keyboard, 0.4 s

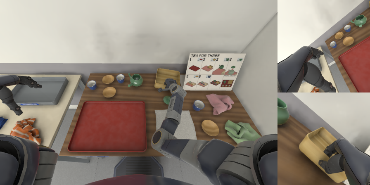R 222 668 529, 0 96 29, 0 -29 96, 0, tips 17 41 123, 21 54 125, 6 52 125, -12 50 121, -27 58 109. L -418 335 213, 0 100 0, 0 0 -100, 96, tips 15 12 123, 21 -106 124, 4 -106 125, -13 -107 122, -28 -104 102. Base. Head 0 54. Camera 730, 0 81 58, 100 0 0

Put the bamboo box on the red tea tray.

R> a11 r26 s15 q4 ring 1 -1 -1
